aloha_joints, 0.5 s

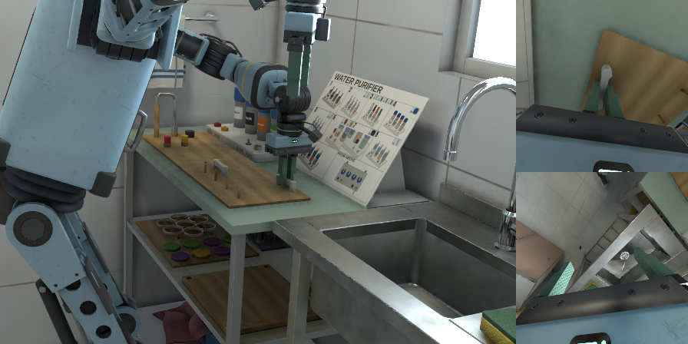R joints 10 110 27 126 -64 91 -112, 334 -371 353, -1 0 -100, 42 91 0, 110. L joints 85 25 -89 91 -112 82 -5, 473 95 29, 0 0 -100, -95 -30 0, 11. Torso joints 463. Base. Camera -36 -1508 543, 25 93 -28, 97 -24 6
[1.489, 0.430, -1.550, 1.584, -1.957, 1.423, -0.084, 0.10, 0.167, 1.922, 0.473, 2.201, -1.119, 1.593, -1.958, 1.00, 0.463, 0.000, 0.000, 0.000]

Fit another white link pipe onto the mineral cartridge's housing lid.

[1.542, 0.467, -1.513, 1.649, -1.906, 1.488, -0.060, 0.00, 0.167, 1.923, 0.473, 2.202, -1.119, 1.593, -1.957, 1.00, 0.463, 0.000, 0.000, 0.000]
